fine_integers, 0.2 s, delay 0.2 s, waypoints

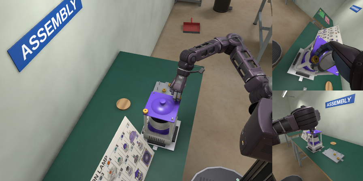R 431 -142 258, 0 -1 -100, 21 98 -1, 30, tips 12 18 104, 20 61 105, 5 61 105, -8 33 55, -18 33 50. Base. Camera 370 609 1124, 24 -62 -74, -95 -32 -3
43107,-14150,25800,-3248,-31215,104,3047,1246,1768,10441,2003,6052,10513,547,6096,10537,-824,3348,5516,-1825,3328,4955,0,0,0

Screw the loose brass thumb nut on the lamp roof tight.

43118,-14064,25774,5951,-30874,-28,1640,1255,2504,10443,2005,5363,10516,546,5230,10542,-825,3354,5449,-1791,3309,5027,16,6,3
